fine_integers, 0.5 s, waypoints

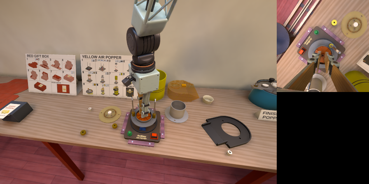R 618 399 89, 0 0 -100, 87 50 0, 15. Base. Camera 202 349 545, 77 13 -62, 14 -99 -3
61844,39931,8872,15700,27200,14,1483,0,0,0

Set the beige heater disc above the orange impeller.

61838,39927,10095,15730,27183,13,2514,3,0,0
